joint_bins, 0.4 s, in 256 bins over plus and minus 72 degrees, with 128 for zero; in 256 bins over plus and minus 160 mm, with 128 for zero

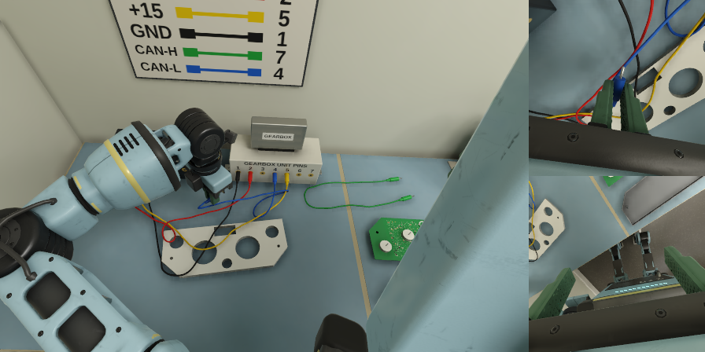R joints 165 3 -76 71 -50 115 -97, 364 28 439, 0 0 -100, 0 -100 0, 110. L joints 131 82 -94 112 94 -94 5, 430 449 94, 1 -1 -100, -42 -91 1, 11. Torso joints 353. Base. Camera 118 225 662, 58 18 -79, 36 -93 5

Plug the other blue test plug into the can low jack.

128 128 128 128 128 128 128 255 122 132 131 103 124 129 163 0 128 128 128 128
